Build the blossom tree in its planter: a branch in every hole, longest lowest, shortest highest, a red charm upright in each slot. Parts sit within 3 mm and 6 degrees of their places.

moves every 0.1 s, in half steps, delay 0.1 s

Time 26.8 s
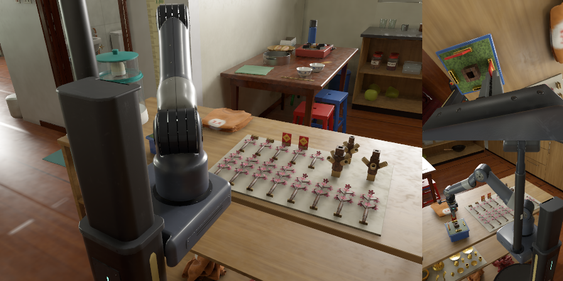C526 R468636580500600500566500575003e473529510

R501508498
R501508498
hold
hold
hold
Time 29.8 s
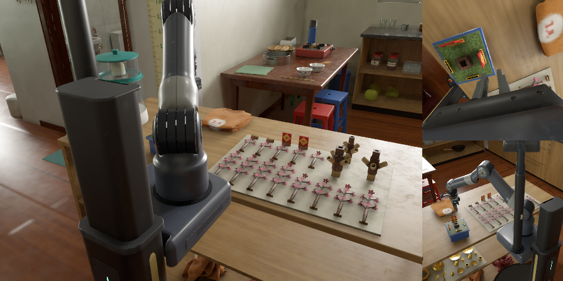C526 R480626580500600500566500575022e479524506

R629510492500492500500
R630520495500492500500
R629526497501492498500
R625530494499492497500
R624532493501492498500
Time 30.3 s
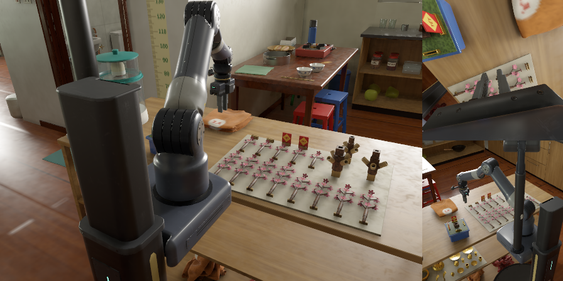C526 R515630579500600500560500580022e497528507

R625534494501492498500
R624534496501492498500
R624534496501494498500
R625534494500494500500
R624532493500494500500
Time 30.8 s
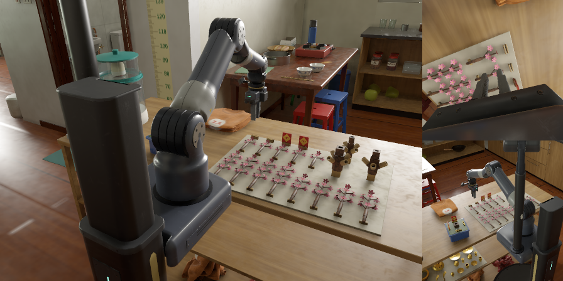C526 R549639578500600500554500584022e515541510

R618532494501494498500
R605528495
R578520496501498498500
R551512496
R523504499
